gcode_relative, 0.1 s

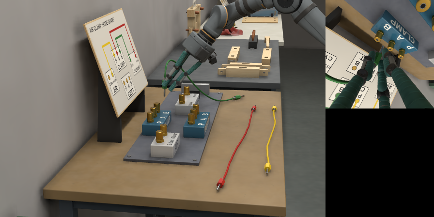R 730 41 156, 62 13 -78, -78 15 -60, 20. Base. Camera 393 1828 620, 19 -94 -29, -98 -19 -2

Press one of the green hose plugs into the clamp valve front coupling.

G91 G1 X9.7 Y-3.2 Z-5.1 A-2.4 B-0.5 C2.0 S0.0
